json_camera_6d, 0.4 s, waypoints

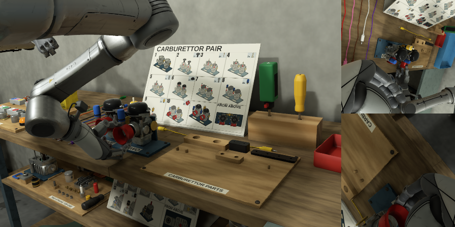R -136 58 918, 53 -24 81, 34 94 6, 37, tips 14 24 134, 25 78 135, 6 78 135, -11 47 61. L -409 -249 1066, 26 9 -96, -54 -81 -22, 22, tips 15 -31 134, 25 -69 136, 6 -70 135, -11 -70 131. Base. Camera 1204, -8 -95 -30
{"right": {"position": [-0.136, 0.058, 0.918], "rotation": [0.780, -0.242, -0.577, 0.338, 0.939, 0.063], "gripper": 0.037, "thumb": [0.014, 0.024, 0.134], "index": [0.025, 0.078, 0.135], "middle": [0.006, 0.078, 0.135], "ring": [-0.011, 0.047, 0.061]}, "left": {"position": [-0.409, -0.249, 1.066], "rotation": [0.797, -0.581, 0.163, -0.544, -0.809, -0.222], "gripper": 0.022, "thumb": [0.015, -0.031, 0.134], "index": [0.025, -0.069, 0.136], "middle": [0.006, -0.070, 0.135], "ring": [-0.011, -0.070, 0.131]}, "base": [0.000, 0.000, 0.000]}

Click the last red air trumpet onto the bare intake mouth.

{"right": {"position": [-0.123, 0.051, 0.937], "rotation": [0.752, -0.228, -0.618, 0.324, 0.945, 0.046], "gripper": 0.023, "thumb": [0.015, 0.063, 0.119], "index": [0.023, 0.055, 0.128], "middle": [0.006, 0.058, 0.127], "ring": [-0.012, 0.046, 0.061]}, "left": {"position": [-0.409, -0.249, 1.067], "rotation": [0.797, -0.581, 0.164, -0.544, -0.809, -0.222], "gripper": 0.022, "thumb": [0.015, -0.032, 0.135], "index": [0.025, -0.069, 0.136], "middle": [0.006, -0.070, 0.135], "ring": [-0.011, -0.070, 0.131]}, "base": [0.000, 0.000, 0.000]}
